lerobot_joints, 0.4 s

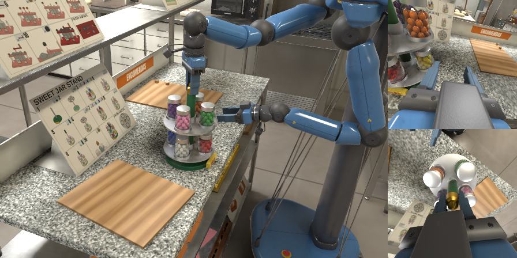R joints -44 73 36 0 -109 -164, 565 247 1133, 0 0 -100, -46 89 0, 31. L joints -15 -31 129 0 -23 0, 449 114 978, 93 -26 -26, -27 -96 0, 61. Torso joints 695. Base. Camera 460 1378 1623, 7 -87 -50, -99 -11 4
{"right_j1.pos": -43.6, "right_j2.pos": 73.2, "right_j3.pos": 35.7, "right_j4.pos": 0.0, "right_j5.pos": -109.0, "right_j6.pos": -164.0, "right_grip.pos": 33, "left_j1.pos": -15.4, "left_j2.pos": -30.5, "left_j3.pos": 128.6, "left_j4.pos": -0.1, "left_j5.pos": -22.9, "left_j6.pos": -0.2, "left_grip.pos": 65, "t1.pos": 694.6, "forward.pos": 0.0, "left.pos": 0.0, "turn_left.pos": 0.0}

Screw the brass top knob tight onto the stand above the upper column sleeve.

{"right_j1.pos": -43.5, "right_j2.pos": 73.0, "right_j3.pos": 36.0, "right_j4.pos": 0.0, "right_j5.pos": -109.1, "right_j6.pos": -147.2, "right_grip.pos": 0, "left_j1.pos": -15.6, "left_j2.pos": -30.5, "left_j3.pos": 128.6, "left_j4.pos": -0.4, "left_j5.pos": -22.9, "left_j6.pos": 0.2, "left_grip.pos": 65, "t1.pos": 694.6, "forward.pos": 0.2, "left.pos": 0.0, "turn_left.pos": 0.0}
